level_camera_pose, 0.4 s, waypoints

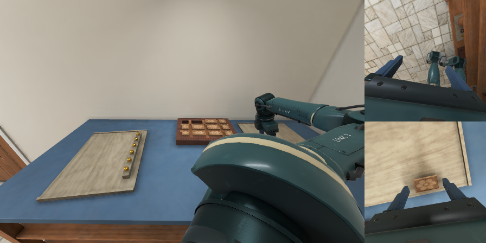R 425 392 510, 34 94 -1, -3 0 -100, 85. L -379 324 -179, -1 100 0, 54 1 84, 110. Base. Head -57 30. Camera 472, 0 50 87, 100 0 0
R606598378534594499497500400085 L405581205499600500554501584110 B500500500 E500500

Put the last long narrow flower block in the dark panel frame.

R606606378 E501500
